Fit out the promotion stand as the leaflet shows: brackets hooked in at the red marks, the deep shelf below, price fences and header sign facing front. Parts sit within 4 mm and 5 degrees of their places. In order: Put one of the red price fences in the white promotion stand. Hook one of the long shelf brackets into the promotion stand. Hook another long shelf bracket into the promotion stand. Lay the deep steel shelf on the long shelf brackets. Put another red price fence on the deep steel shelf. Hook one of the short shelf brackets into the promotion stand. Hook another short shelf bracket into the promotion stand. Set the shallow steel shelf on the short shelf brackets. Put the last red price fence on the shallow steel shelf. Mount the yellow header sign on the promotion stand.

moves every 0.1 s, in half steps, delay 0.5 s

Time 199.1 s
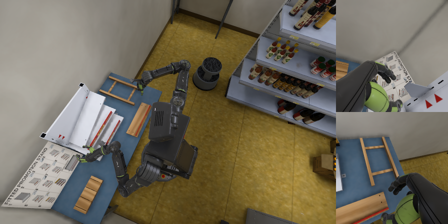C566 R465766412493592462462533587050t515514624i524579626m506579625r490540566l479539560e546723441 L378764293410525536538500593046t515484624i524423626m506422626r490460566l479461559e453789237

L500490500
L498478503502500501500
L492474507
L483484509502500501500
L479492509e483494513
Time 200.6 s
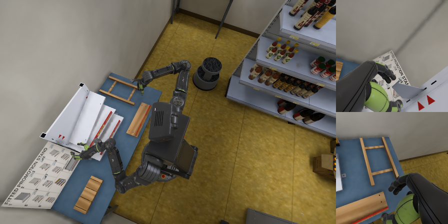C566 R466766412493592462462533587050t515514624i524579626m506579625r490540566l479539560e547723441 L370761297410524536537500593046t515484624i524423626m506422626r490460566l479461559e447787243

Lt500496500i500507500m500506500
Lt500496500i500507500m500506500
Lt500496500i500507499m500506499
Lt500496500i500507499m500506499
Lt500496500i500506500m500506500
Lt500495500
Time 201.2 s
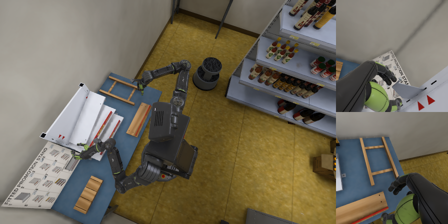C566 R466766412493592462462533587050t515514624i524579626m506579625r490540566l479539560e547723441 L370761297410524536537500593034t515480624i524430626m506430626r490460566l479461559e447788243

Lt500495500i500504500m500505500
Lt500495500m500505500
Lt500495500
Lt500495500
Lt500495500
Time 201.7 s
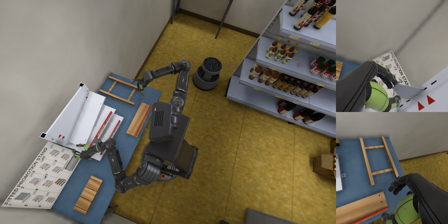C566 R466766412493592462462533587050t515514624i524579626m506579625r490540566l479539560e547723441 L370761297410524536537500593018t515473624i524441626m506439626r490460566l479461559e447788243

Lt500497499i499501500m500501499
Lt501489496i499506498m500505497r500500498l500500499
Lt500495499i499502499m500502499r499500500l500499500
Lt501490497i499504498m500504498r500500498l500499498
Lt502484494i498508497m499507497r500500497l501500497
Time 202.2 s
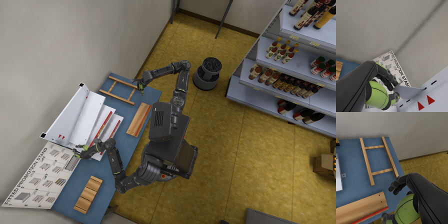C566 R466766412493592462462533587050t515514624i524579626m506579625r490540566l479539560e547723441 L370761297410524536537500593007t515466625i524443625m506444625r490460566l479461559e447788243

Lt502483492i498510496m499508496l501500497
Lt501486494i499509497m500507497r500500497l501500498
Lt501493498i499504499m500503499r500500499
Lt500500501i500499500m501500500r500500502l500500501
Lt500502500i500497500m500497500r500500502
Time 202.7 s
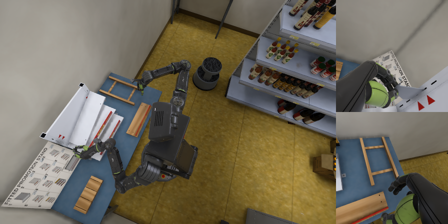C566 R466766412493592462462533587050t515514624i524579626m506579625r490540566l479539560e547723441 L370761297410524536537500593000t516459623i523445624m506447623r490460564l479460558e447788243

Lt500504500i500496500m500495500
R501498498 Lt500512500i500489500m500487500r500500501l500500501
Lt500513501i500489500m500486501r500500502l500500502
Lt499511501i500491500
Lr500500502
Ll500500501
hold
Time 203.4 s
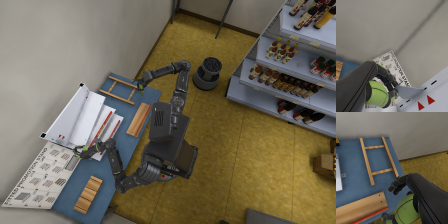C566 R466766412493592462462533587050t515514624i524579626m506579625r490540566l479539560e547723441 L370761297410524536537500593001t516461623i523443625m506445624r490460563l479460557e447788243

Lt500501500
hold
hold
L517494491
L537490484t500502500i501498500m500498500
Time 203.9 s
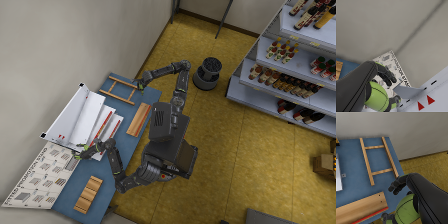C566 R466766412493592462462533587050t515514624i524579626m506579625r490540566l479539560e547723441 L370761297410524536537500593029t515475624i523431625m506431625r490460566l478460559e447788243

L552486482502500501500
L563484483e528516495
L574480487e547532518
L578480492e566544538
L564484493e564540541
L545490494e550528533
L524494495e527514518
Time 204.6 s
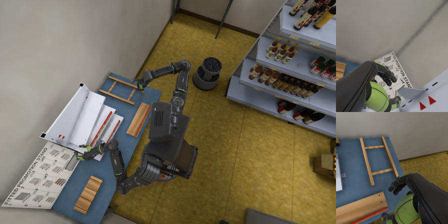C566 R466766412493592462462533587050t515514624i524579626m506579625r490540566l479539560e547723441 L379759295410524536537499593032t515477624i524430625m506429625r490460566l478460559e452790241

Le510504506
hold
hold
hold
L503498499497500501500
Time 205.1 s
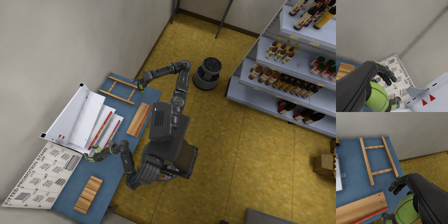C566 R466766412493592462462533587050t515514624i524579626m506579625r490540566l479539560e547723441 L395755293410524536537499593033t515477624i524429625m506429625r490460566l478460559e465798249

L502498501496502500500
L498500503492506498500
L498500508488510497500
L497500512481512496500e493498496
L497500517477514496500e492498498
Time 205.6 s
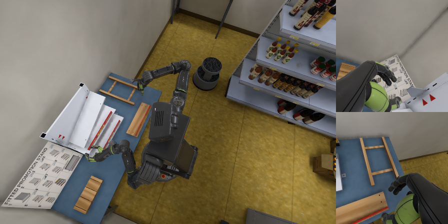C566 R466766412493592462462533587050t515514624i524579626m506579625r490540566l479539560e547723441 L395755293410524536537500593033t515477624i524429625m506429625r490460566l478460559e465798249

L496502519472516496500e490496494
L497502521467520497500e488494489
L499502522463522497500e487492486
L499504525458524497500e485490487
L498506527455526497500e483488486
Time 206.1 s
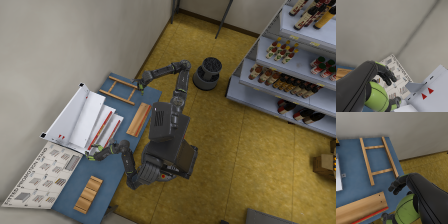C566 R466766412493592462462533587050t515514624i524579626m506579625r490540566l479539560e547723441 L394755297414532540545512588033t515477624i524429625m506429625r490460566l478460559e463797248

L500508528450528499500e484488484
L500508528447530499500e482486483
L503508527442532501500e480486482
L504510525440532504500e480484482
L504512525437534505500e480482479
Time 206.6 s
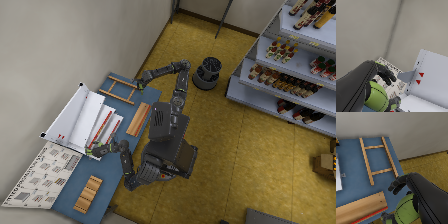C566 R466766412493592462462533587050t515514624i524579626m506579625r490540566l479539560e547724441 L394758304424549542562539568033t515477624i524429625m506429625r490460566l478460559e459795244

L505512524433536508500e478480478
L507512520431536511500e479480476
L508512518432538514500e481480477
L507512516431538516500e481478477
L506512513429540519500e480476475
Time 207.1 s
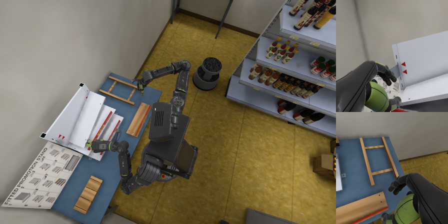C566 R466766412493592462462533587050t515514624i524579626m506579625r490540566l479539560e547723441 L395761311433568530574565518033t515477624i524429625m506429625r490460566l478460559e454791240

L507510511430540522500e480474475
L506510510430540524500e482474476
L505506507432542525500e482472476
L506506506433542528500e483472474
L506504506436542530500e484472475
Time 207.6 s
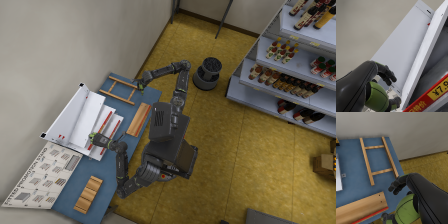C566 R466766412493592462462533587050t515514624i524579626m506579625r490540566l479539560e547724441 L396765316430571507559563449033t515477624i524429625m506429625r490460566l478460559e449785234

L504504505440542532500e485472473
L504502505443542531500e487470474
L504500505443542534500e486470476
L504498505448542534500e489470475
L507500504450542534500e491472476
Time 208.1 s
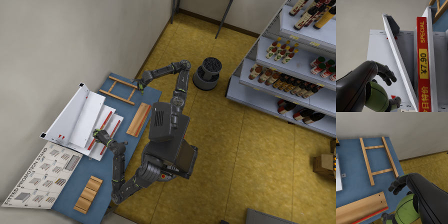C566 R465766412493592462462533587050t515514624i524579626m506579625r490540566l479539560e547723441 L397767318416553497522530407033t515477624i524429625m506429625r490460566l478460559e445780229

L507496504455540534500e491470476
L507496504458540536500e494472478
L508494502462538534500e494472478
L510494503465536533500e495474481
L510494503468534532500e496476484
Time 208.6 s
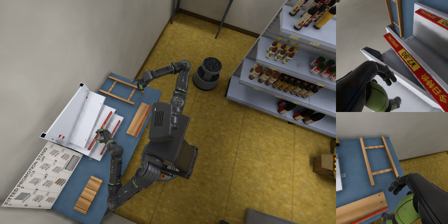C566 R465766412493592462462533587050t515514624i524579626m506579625r490540566l479539560e547723441 L397767321404524514480474405033t515477624i524429625m506429625r490460566l478460559e441771221

L508494502470532531500e497476482
L511494502474532529500e497476482
L511492502478530526500e498478483
L511492502481528526500e499480486
L509492501484524523500e500480488
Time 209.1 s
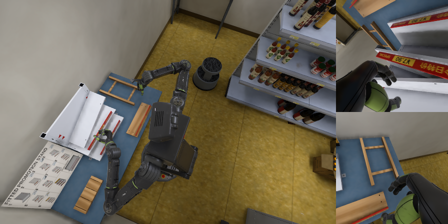C566 R465766412493592462462533587050t515514624i524579626m506579625r490540566l479539560e547723441 L399765323409503542466436431033t515477624i524429625m506429625r490460566l478460559e439764216

L507494500485520522500e500484488
L507494500488520521500
L507494500490518517500
L508494498492514514500e501492494
L508494498493512512500
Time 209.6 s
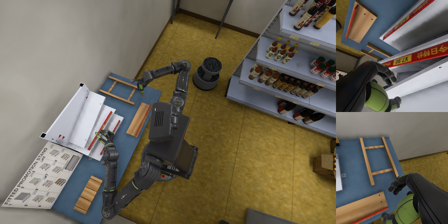C566 R465766412493592462462533587050t515514624i524579626m506579625r490540566l479539560e547724441 L402764325424493565469417454033t515477624i524429625m506429625r490460566l478460559e439758212

L505496499495508509500
L503496499496506507500
L503498499497504505500
hold
hold
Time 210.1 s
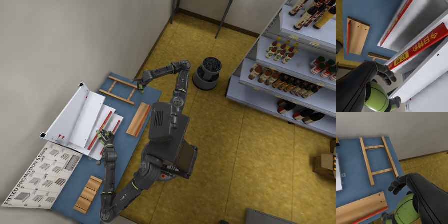C566 R466766412493592462462533587050t515514624i524579626m506579625r490540566l479539560e547724441 L404762326436489576476409467033t515477624i524429625m506429625r490460566l478460559e439754210

Li500499501
Lt500505501i500493502m500497501r500500501
Lt500516502i499485502m500487502r499501515l501503507
Lt500527501i498474500m499476502r497485543l501499528
Lt501528498i497476498m498475501r496452553l497473546
Lt501519497i498484498m498478499r498438536l492443537
Li499491498m499487498r500449511l492445516
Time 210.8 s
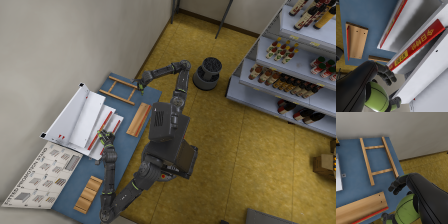C566 R465766412493592462462533587050t515514624i524579626m506579625r490540566l479539560e547724441 L405762326439488578479407469033t515477624i524428626m506429625r490460566l478460559e439753209

Lr501479499l497464497
Lr500491499l500483493
Lt500494501i500506501m500507500r500506499l501510503
Lt500489501i500512501m500512500r500511500l501510504
Lt499485501i500511500m500512500r500511500l500511504
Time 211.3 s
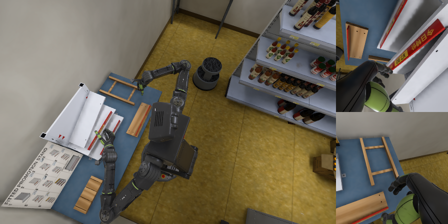C566 R465766412493592462462533587050t515514624i524579626m506579625r490540566l479539560e547724441 L405762326439488578479407469096t515510624i521397625m504397627r487409623l473422610e439754209

Lt499488500i500507499m500512500r500512500l500510500
L500498500501500498500t500489500i500508499m500512500r500511500
Lt500488500i500511500m500512500r500511500
L499500502498500499500t500489500i500511500m500512500r500512500
Lt500490500i500512500m500511500r500505500l500503500
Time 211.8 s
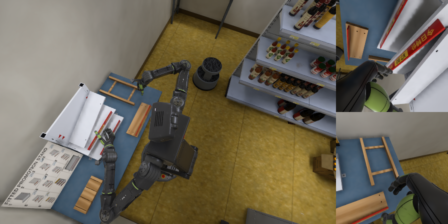C566 R465766412493592462462533587050t515514624i524579626m506579625r490540566l479539560e547724441 L405762326439488578479407469084t516503624i521405627m504403625r488405622l473413610e439754209

L499500502t500495500i500503500m500502500r500504500l500501500
L499500502501498498500t502480496i500511498m500505498r500503500l500502500
L499500502499498497500t500495499i500504499m500503499
L499500502t501483496i500512498m500508499
L498500503499498497500t499509502i500497501m500500501
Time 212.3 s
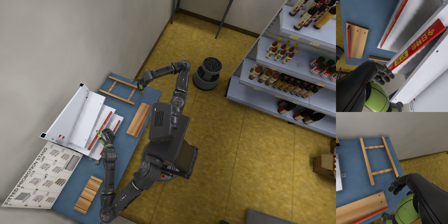C566 R465766412493592462462533587050t515514624i524579626m506579625r490540566l479539560e547724441 L404762327439489578478407470049t515485625i521420626m504422626r488422622l473421609e438754210

L497500505499498497500i500496501
L494502506498498496500t499511502
L493504508496498495500
L491504511497496494500
L488504514497496494500
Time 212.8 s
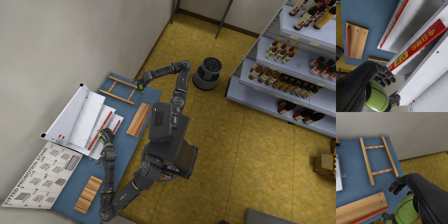C566 R465766412493592462462533587050t515514624i524579626m506579625r490540566l479539560e547724441 L403763327438490578477407470021t516468622i521433624m504430624r488426622l473424609e437755212

L487506515496494491500
L486510517494494490500
L485508519494494490500
L484508521494494490500
L484508521494494490500
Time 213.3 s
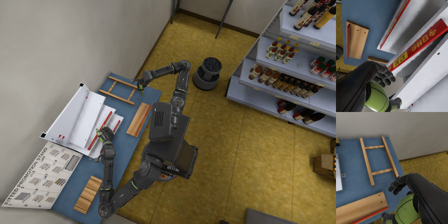C566 R465766412493592462462533587050t515514624i524579626m506579625r490540566l479539560e547724441 L401764330435495576474408472037t515479624i521427625m504427625r488426622l473424609e434756217

L486508517496494491500
L489506515496496491500
L491506511497498494500
L492502507498498496500
L496500502
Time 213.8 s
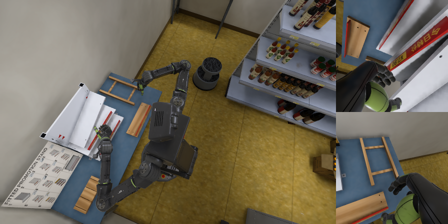C566 R465766412493592462462533587050t515514624i524579626m506579625r490540566l479539560e547724441 L396768336431505572467409475037t515479624i521427625m504427625r488426622l473424609e429758226

hold
hold
L501498498500498500500
L493502505499494502500e500512516
L485506514500492504500
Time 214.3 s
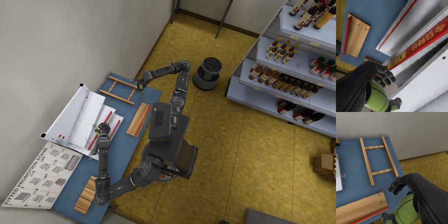C566 R466766412493592462462533587050t515514624i524579626m506579625r490540566l479539560e547724441 L393770339430512570462410477037t515479624i521427625m504427625r488426622l473424609e427758231

L480508519500490504500
L480508519500488504500
L481502517500490507500
L482500515502494508500
L481500512504496509500
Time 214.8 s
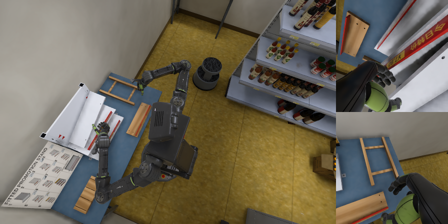C566 R466766412493592462462533587050t515514624i524579626m506579625r490540566l479539560e547723441 L391770341427511568464410476037t515479624i521427625m504427625r488426622l473424609e426760233

L484500512506496510500
L486500508505496512500
L489500507504496509500
L490500506504496509500
L490498506504496509500
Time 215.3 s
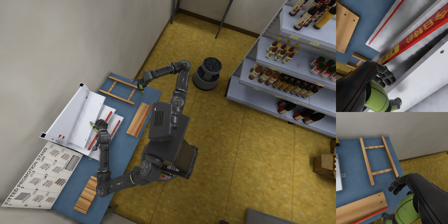C566 R466766412493592462462533587050t515514624i524579626m506579625r490540566l479539560e547723441 L386772345422506562471408473037t515479624i521427625m504427625r488426622l473424609e426763239

L490500506502496508500
L493500505502496508500
L493500505503496506500
L494498503503498506500
L497498501
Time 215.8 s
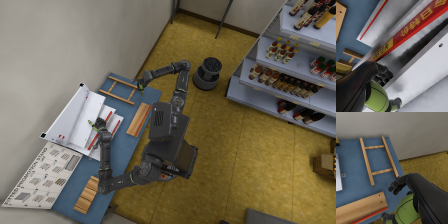C566 R466766412493592462462533587050t515514624i524579626m506579625r490540566l479539560e547723441 L382772348419496559481407468037t515479624i521427625m504427625r488426622l473424609e427766243

hold
hold
Lt500494500i500504500m500505500r500506500l500504500
hold
Li500504500m500505500r500506500l500504500
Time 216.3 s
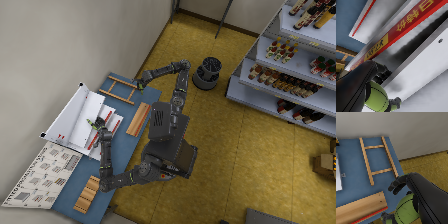C566 R466766412493592462462533587050t515514624i524579626m506579625r490540566l479539560e547723441 L379772350418490557487407466037t515479624i521427625m504427625r488426622l473424609e427768245

Lt500496500i500504500m500505500r500506500l500504500
Lt500496500i500504500m500505500r500506500l500505500
Lt500496500i500504500m500505500r500506500l500505500
Lt500496500i500504500m500505500r500506500l500505500
Lt500496500i500504500m500505500r500506500l500505500
Lt500496500i500505500m500505500r500506500l500505500
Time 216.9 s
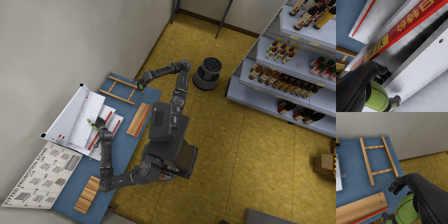C566 R466766412493592462462533587050t515514624i524579626m506579625r490540566l479539560e547723441 L380772350418490557487407466026t515474624i521431625m504433625r488432622l473428609e427768245

Lt500496500i500505500m500505500r500501499l500505500
Lt500496500i500505500m499500500r500500499l500506500
L499496497t500501500i500505500l500506500
Lt500498499i500501500m500502499l500505500
Lt502482493i499508496m501507497r500503499l501502499
